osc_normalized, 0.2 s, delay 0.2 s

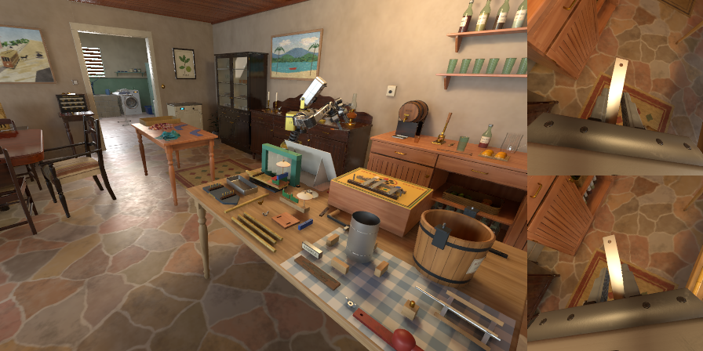R 413 -184 320, 54 11 -84, 21 -98 1, 23. L 421 181 321, 53 -12 -84, -21 -98 0, 23. Base. Camera 671 -2316 729, -38 84 -39, 91 42 2

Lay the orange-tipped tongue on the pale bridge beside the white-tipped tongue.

[0.000, 0.000, 0.000, 0.000, 0.000, 0.000, 1.00, 0.004, -0.002, 0.000, 0.000, 0.000, 0.000, 1.00, 0.343, -0.009, -0.088]
